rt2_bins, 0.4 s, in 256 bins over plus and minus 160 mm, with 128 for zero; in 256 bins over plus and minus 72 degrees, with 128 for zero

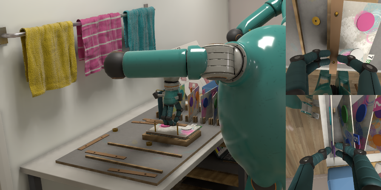R 339 -259 154, 9 2 -100, 96 26 9, 9, tips 0 -14 145, 12 13 146, -12 13 146. L 342 121 90, 0 1 -100, 26 -97 -1, 15, tips 0 17 130, 12 -14 131, -12 -14 131. Base. Camera -787 1270 655, 72 -64 -26, -67 -73 -7

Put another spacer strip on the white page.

0 128 128 128 128 128 128 235 128 128 128 128 128 128 128 128 128 128 128 126 128 128 128 255 128 128 128 128 128 128 128 128 128 128 128 128
